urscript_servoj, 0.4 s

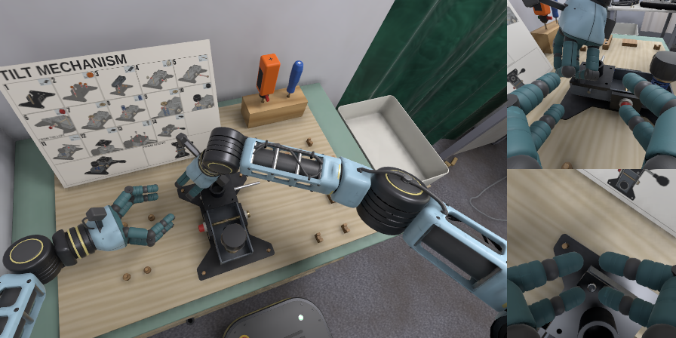R joints 73 -13 -76 49 57 -71 117, 568 151 71, 30 22 -93, 56 -83 -2, 12, tips 19 -14 109, 19 14 109, -19 14 109, -19 -14 109. L joints 38 72 -56 87 161 -61 -13, 492 247 125, 24 -94 -22, -97 -25 -1, 59, tips 19 38 131, 19 -38 131, -19 -37 132, -19 38 131. Torso joints 639. Base. Camera 253 182 692, 42 -25 -87, -33 -94 11
servoj([1.2761, -0.2228, -1.3314, 0.8559, 0.9976, -1.2473, 2.0398]) # right
rq_move(228) # right
set_thumb([0.019, -0.014, 0.109]) # right
set_index([0.019, 0.014, 0.109]) # right
set_middle([-0.019, 0.014, 0.109]) # right
set_ring([-0.019, -0.014, 0.109]) # right
servoj([0.6642, 1.2551, -0.9855, 1.5163, 2.8065, -1.0613, -0.2335]) # left
rq_move(120) # left
set_thumb([0.019, 0.038, 0.131]) # left
set_index([0.019, -0.038, 0.131]) # left
set_middle([-0.019, -0.037, 0.132]) # left
set_ring([-0.019, 0.038, 0.131]) # left
set_torso([0.639])
set_base([0.000, 0.000, 0.0000])

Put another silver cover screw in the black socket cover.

servoj([1.3518, -0.1153, -1.3164, 1.0220, 1.0645, -1.3508, 2.0958]) # right
rq_move(226) # right
set_thumb([0.019, -0.013, 0.109]) # right
set_index([0.019, 0.015, 0.109]) # right
set_middle([-0.019, 0.015, 0.109]) # right
set_ring([-0.019, -0.015, 0.109]) # right
servoj([0.6647, 1.2550, -0.9857, 1.5173, 2.8057, -1.0601, -0.2325]) # left
rq_move(119) # left
set_middle([-0.019, -0.038, 0.132]) # left
set_ring([-0.019, 0.038, 0.132]) # left
set_base([0.000, 0.000, 0.0001])
